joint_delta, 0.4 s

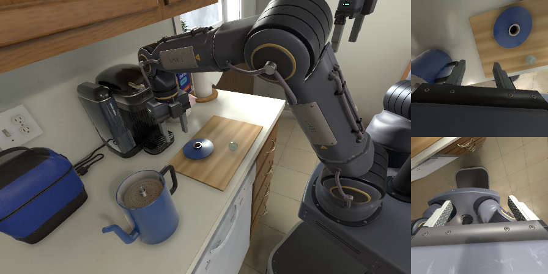R joints -53 -3 -7 94 -14 103 45, 268 -115 345, 0 0 -100, 0 -100 0, 110. L joints 20 20 7 77 -22 79 -10, 471 404 184, 0 0 -100, 0 -100 0, 54. Torso joints 547. Base. Camera 2 613 549, 65 -44 -62, -62 -77 -11

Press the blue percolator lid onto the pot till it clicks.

R500499500500500500500500 L428581507527476427616500 B500500500
